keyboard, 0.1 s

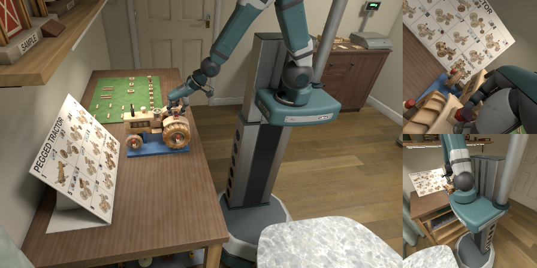R -82 538 870, -11 99 11, -98 -9 -19, 11, tips 15 28 124, 15 65 125, 6 45 64. Base. Camera 1560, 3 59 80, 100 -4 0

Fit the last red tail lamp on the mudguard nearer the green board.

> r1 z2
